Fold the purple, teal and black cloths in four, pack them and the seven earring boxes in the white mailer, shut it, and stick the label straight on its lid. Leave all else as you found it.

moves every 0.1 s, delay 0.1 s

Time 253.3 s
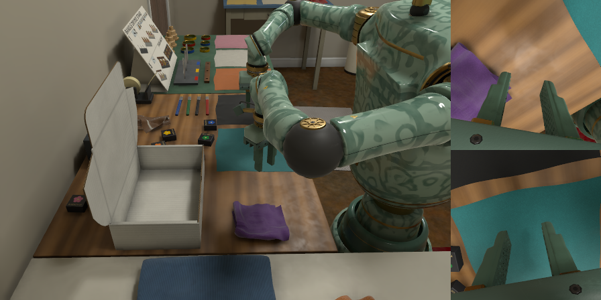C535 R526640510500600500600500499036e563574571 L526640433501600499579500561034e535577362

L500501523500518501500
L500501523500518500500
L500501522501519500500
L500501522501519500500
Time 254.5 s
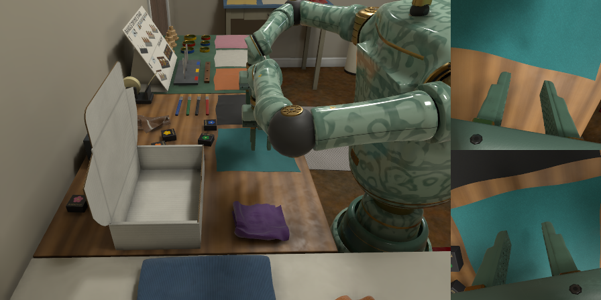C535 R526640510500600500600500499036e563574571 L526642457500600500600500499034e531584385

R500518503 L500516502e504515502
R500522504 L500519503
R500522504 L500519503
R500522504 L500519502
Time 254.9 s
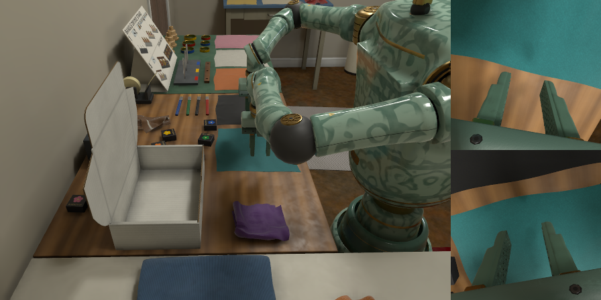C535 R526648511500600499600500499036e564577571 L526648457501600500600499499034e533589386

R500522504 L500518502
R500521504 L500518503
R501520504 L500518503
R500514503 L500512502
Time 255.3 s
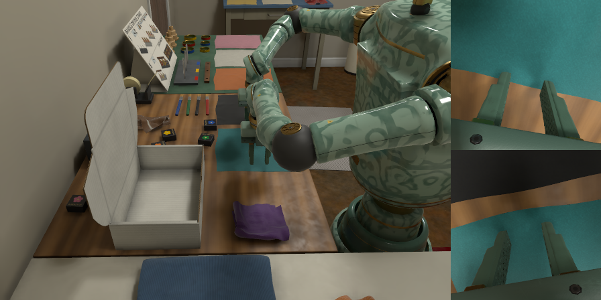C535 R526657513500600500600500499036e564582571 L526657459501600500600499500034e534594387

R500507501 L500507500
R501505499 L501505499
R501505500 L501505500
R500504500 L501504500
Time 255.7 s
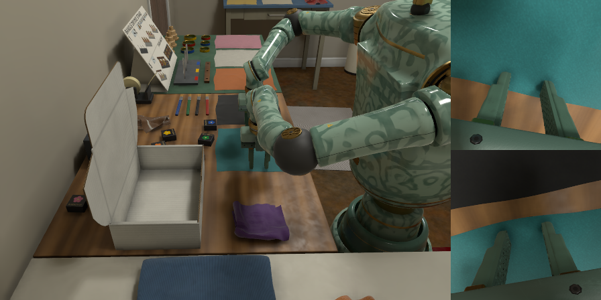C535 R526661513500600499600500499036e564584571 L525661459500600500600500500034e535597388

R500504500 L501504500
R500503500501500500500
L500503500
R500503500500500500495 L500503500500501500497
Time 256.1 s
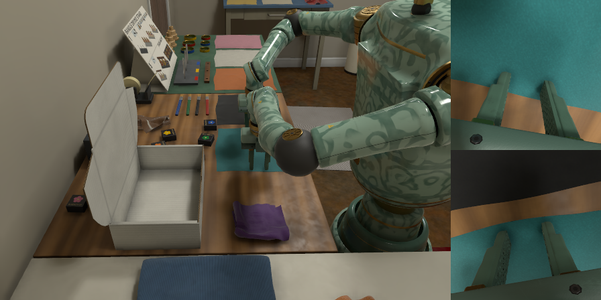C535 R526662513500600500600500499036e564584570 L526661459500600500600500500034e535598388

hold
hold
hold
R500503500500500500496 L500503500500499500496
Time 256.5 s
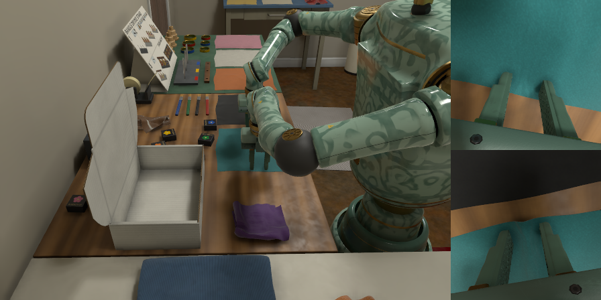C535 R526662513500600500600500499031e564584570 L526661459500600500600500499031e535598388

hold
hold
hold
R501503500500500500496 L500503500500500500495
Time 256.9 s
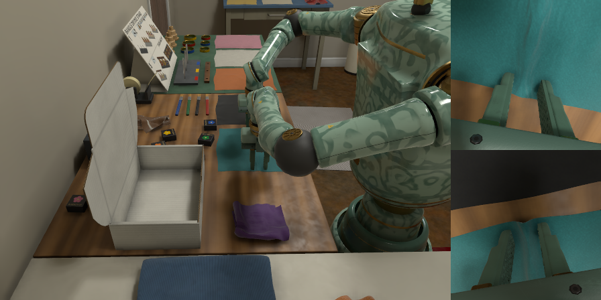C535 R526662513500600500600500499028e564584570 L526661459500600500600500500028e535598388

hold
hold
hold
R500503500500500500496 L500503499500500499496
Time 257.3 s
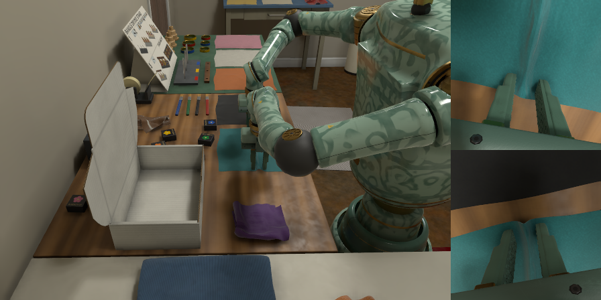C535 R526662513500600500600500499024e564584570 L526661459500600500600500500023e535598388

hold
hold
hold
R500503500500500500495 L500503500499500500496
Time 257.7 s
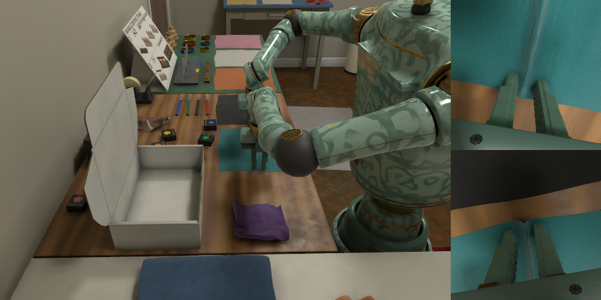C535 R526662513500600500600500499020e564584570 L526661459500600501600500500019e535598388

hold
hold
hold
R500503500500500500496 L500503499500500500496
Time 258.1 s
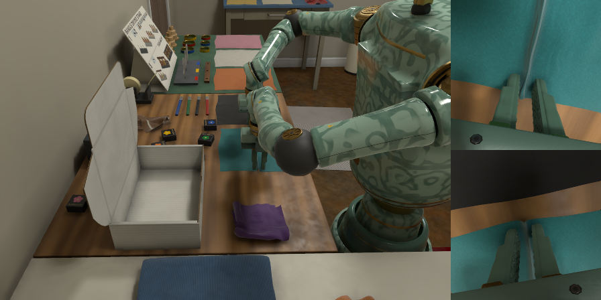C535 R526662513500600500600500499015e564584570 L525661459500600500600500500015e535598388

hold
hold
hold
R501503500500500500497 L500503500500500499497
